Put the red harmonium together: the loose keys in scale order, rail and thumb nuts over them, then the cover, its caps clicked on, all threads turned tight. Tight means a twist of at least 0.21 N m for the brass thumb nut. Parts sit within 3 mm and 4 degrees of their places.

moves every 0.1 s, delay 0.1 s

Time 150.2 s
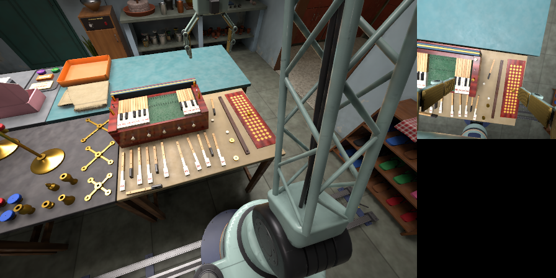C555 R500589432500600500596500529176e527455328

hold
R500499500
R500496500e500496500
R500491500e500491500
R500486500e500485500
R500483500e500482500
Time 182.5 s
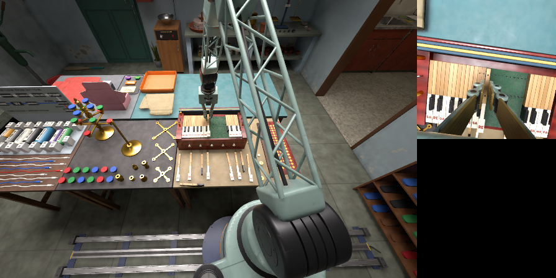C555 R498707442500600500600500503011e511518390

R500501500
hold
hold
R500500500500500500511
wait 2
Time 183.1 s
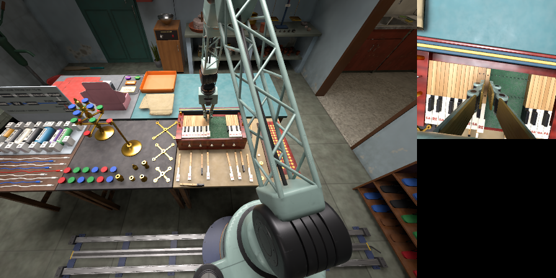C555 R498707442500600500600500503011e511518390

hold
hold
hold
R500499500
R500494500
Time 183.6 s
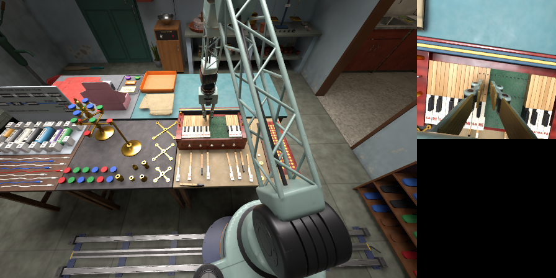C555 R498707442500600500600500503022e511518390

R500488499
R499482498500499500500
R498479493500497500500
R495480482499493500500
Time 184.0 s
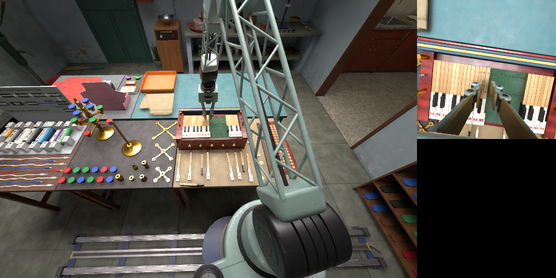C555 R497701441500600501600500505022e512512386

R491486470499489500500
R487496460500484500500
R486505453500481499500
R486508449499480499500
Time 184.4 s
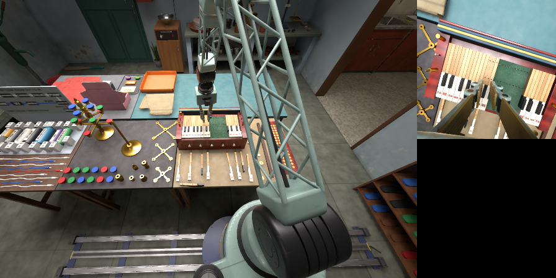C555 R494698428499600501598500522022e509506381

R485508448498480500500
R485508449498480500500
R485508449498480500500
R485508449499480500500
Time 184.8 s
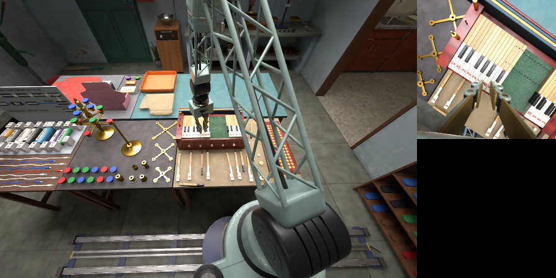C555 R487701407500600501587499549022e500503376

R485508450499481500500
R485508449498481500500
R485508450498480500500
R486508450498480500500
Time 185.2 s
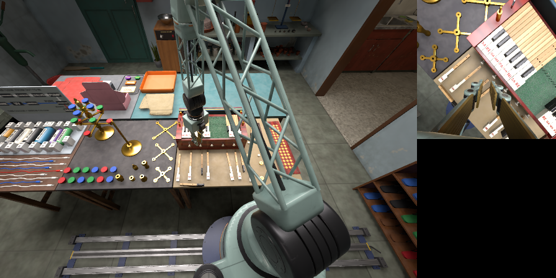C555 R481704385500600501570499572022e490502371

R486508449499480499500
R485508449499481499500
R484508448499480500500
R484508449498480500500
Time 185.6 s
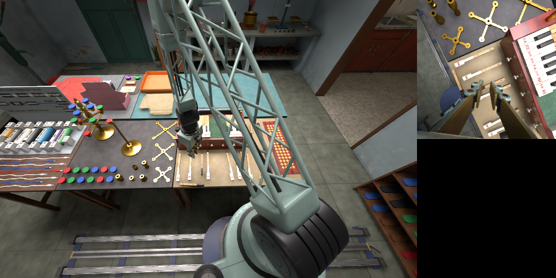C555 R475707364501600502546498589022e476504366

R485511449498480500500
R485516451498481501500
R486522454498482501500
R488533460498484501500
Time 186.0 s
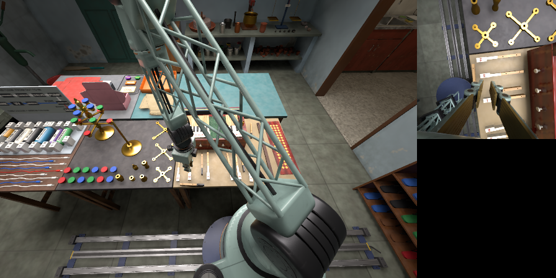C555 R468714341501600501517498599022e453514356

R490541469498488501500
R494545481498492501500
R497541490
R499531496499499501500
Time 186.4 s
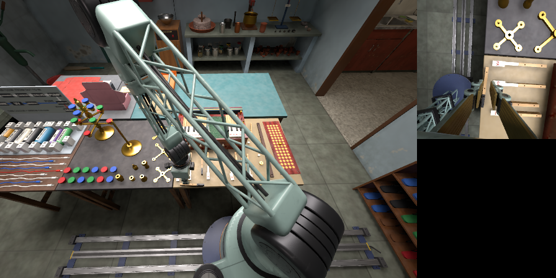C555 R466731332501600500504500600022e439535357

R500519499
R500508500
hold
R500500501
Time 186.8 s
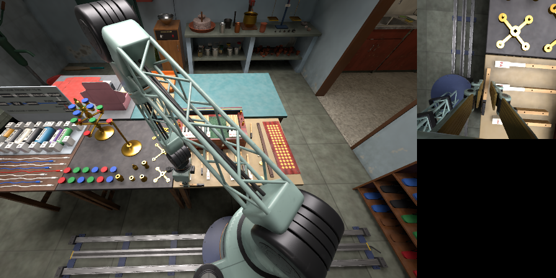C555 R465736331500600500503500600022e437540359

hold
hold
R500507500
R500513500
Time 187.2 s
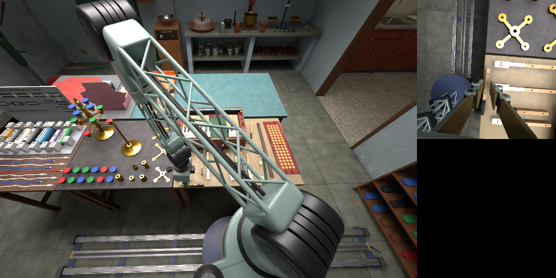C555 R465737332500600500504500600022e437542360

R500514500
R500510499
R500505499
hold
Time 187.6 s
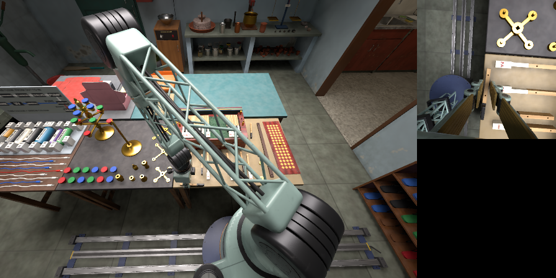C555 R465742332500600500504500600022e436546361

hold
R500500500500500500478
hold
hold
hold
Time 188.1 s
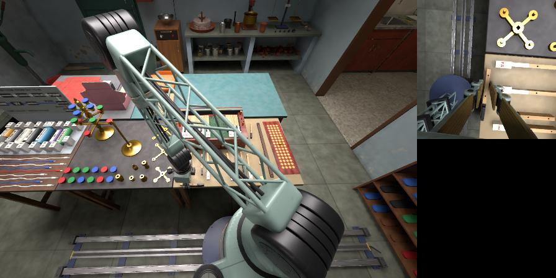C555 R465742332500600500504500600021e436547361

hold
hold
R500499500
R500494500
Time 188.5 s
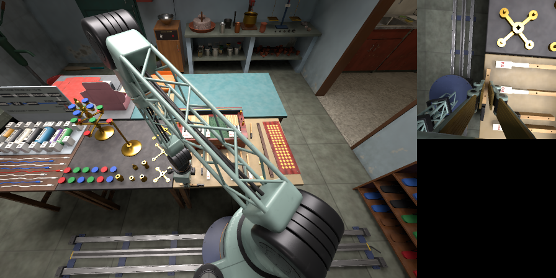C555 R465742332500600500504500600011e436547361

R500488500
R501485500
R501482501
R501473503
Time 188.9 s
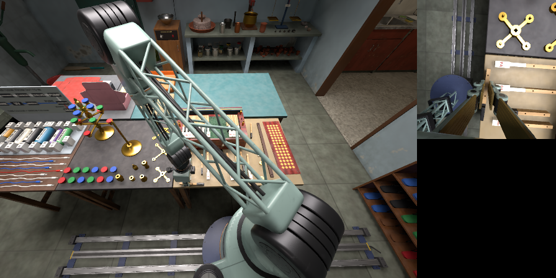C555 R466736332500600500504500600011e438540359

R501462505500502500500
R503454510500504500500
R505451516499506499500
R508454524499509499500
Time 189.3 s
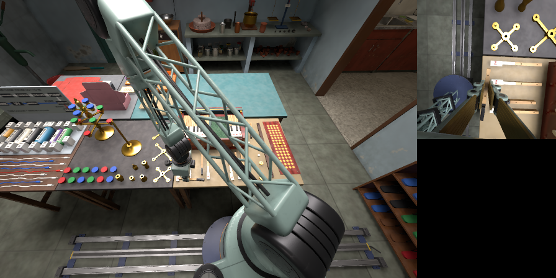C555 R466721335499600501507499600011e444525357

R510459531499512499500
R513467539500515500500
R514475544500517499500
R515483548501519499500
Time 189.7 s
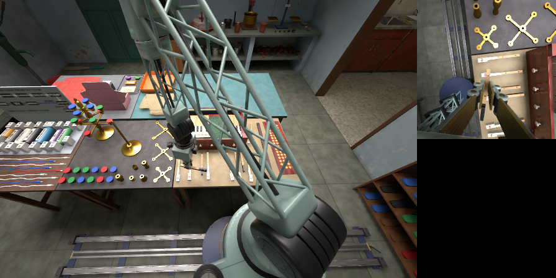C555 R472704351499600499528501596011e468501357

R515490550501519499500
R515495550501519500500
R515498550501519500500
R515499549501520500500
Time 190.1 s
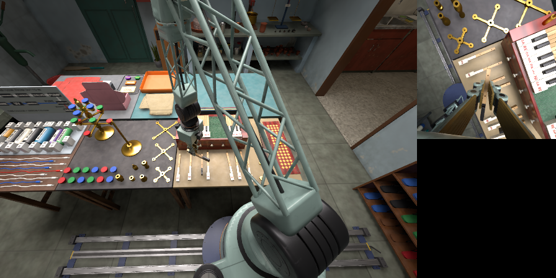C555 R478700369500600499551501586011e479498362

R515499550501520500500
R516499551501520501500
R517500551502519500500
R517500550502519500500
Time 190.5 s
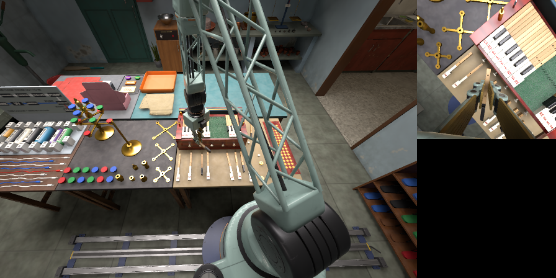C555 R484700389500600498573502568011e492499370

R517499550502519499500
R517499551502519499500
R517499550502520499500
R517500549502520499500
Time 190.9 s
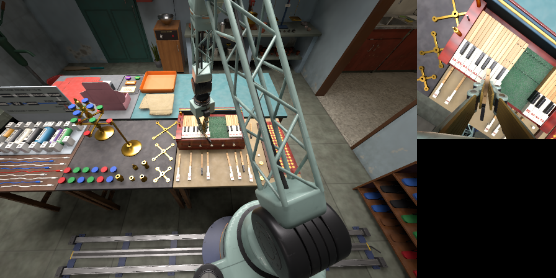C555 R490699410500600498589501545011e502502376

R517499550502519500500
R516499550502519500500
R515500547501518500500
R513501540502515499500
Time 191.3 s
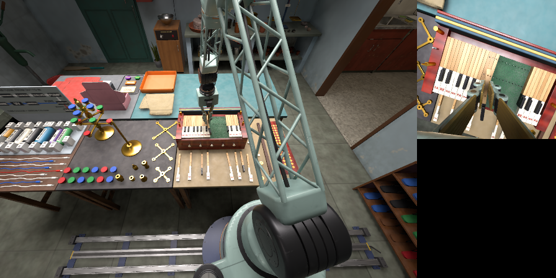C555 R497699431499600498598501518011e510507382

R510502532502512499500
R506507518502508499500
R503511509
R500509502
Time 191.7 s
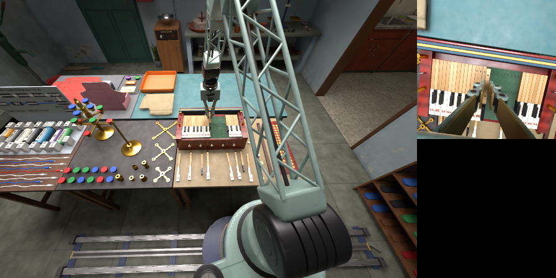C555 R501701442500600498600500503011e514512387

hold
hold
R500500500
hold
